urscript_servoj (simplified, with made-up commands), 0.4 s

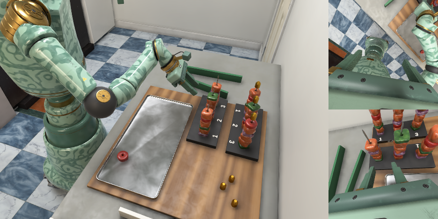R joints 52 42 -57 106 48 -100 -77, 584 -268 942, 67 -23 -70, -34 -94 -2, 44. L joints 132 1 -87 88 164 -115 127, 342 -67 1237, 0 0 -100, 0 -100 0, 110. Torso joints 346. Base. Camera 340 -984 1539, 12 71 -69, 98 -17 0
right: servoj([0.9070, 0.7297, -0.9923, 1.8512, 0.8294, -1.7437, -1.3393])
right: rq_move(152)
left: servoj([2.3068, 0.0214, -1.5259, 1.5381, 2.8618, -2.0070, 2.2190])
left: rq_move(0)
set_torso([0.346])
set_base([0.000, 0.000, 0.0000])

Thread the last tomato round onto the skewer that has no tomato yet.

right: servoj([0.7180, 1.0490, -0.9886, 2.1899, 0.7701, -1.6081, -1.3145])
set_base([0.000, 0.000, 0.0001])
